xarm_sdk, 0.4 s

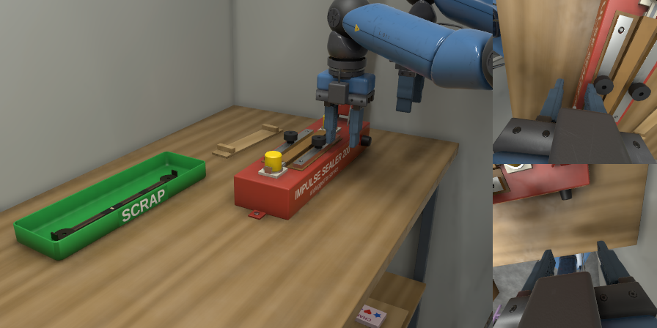R 388 -141 133, 0 0 -100, 3 -100 0, 70. L 460 30 93, 0 -1 -100, 100 5 0, 36. Camera 122 881 428, 50 -77 -40, -84 -54 -1
right.set_servo_cartesian([387.9, -140.9, 132.5, 179.9, -0.1, 1.7])
right.set_gripper_position(632)
left.set_servo_cartesian([459.6, 29.9, 92.9, -179.8, 0.5, 92.8])
left.set_gripper_position(325)

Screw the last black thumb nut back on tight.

right.set_servo_cartesian([389.1, -139.1, 132.2, 179.9, -0.1, 1.7])
left.set_servo_cartesian([462.1, 57.9, 92.6, -179.8, 0.0, 93.5])
left.set_gripper_position(333)
